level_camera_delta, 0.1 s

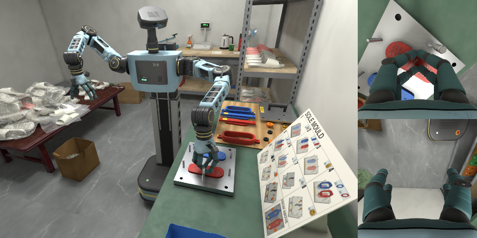R -567 406 1044, 0 100 0, 97 0 -23, 112, tips 19 -66 131, 19 66 131, -19 66 131, -19 -66 131. L 91 543 577, 7 98 -19, -93 -1 -36, 0, tips 19 5 131, 19 -7 131, -19 -4 128, -19 9 130. Base. Camera 603, -1 48 88, 100 3 0

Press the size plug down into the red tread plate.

R500500498500500500500 L501516497500500500500t500498499i500504498m500501501r500496499 B500500500
